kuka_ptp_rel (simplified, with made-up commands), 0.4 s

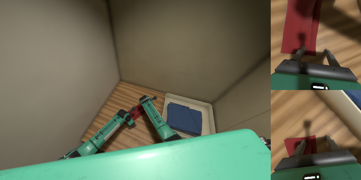R joints 15 -2 -14 66 -18 -80 78, 566 -215 24, 10 -32 -94, -88 -47 7, 75. L joints 15 7 -50 75 27 -63 -19, 467 -37 22, 9 -32 -94, -88 -47 7, 75. Torso joints 921. Base. Head -9 52. Camera 129 -12 905, 61 -9 -79, -15 -99 0

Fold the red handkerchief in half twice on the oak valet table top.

R: PTP_REL {A1 0.41, A2 -0.17, A3 0.08, A4 -0.82, A5 0.15, A6 -0.08, A7 -0.12}
L: PTP_REL {A1 0.09, A2 0.01, A3 0.05, A4 -0.27, A5 0.14, A6 0.16, A7 -0.19}
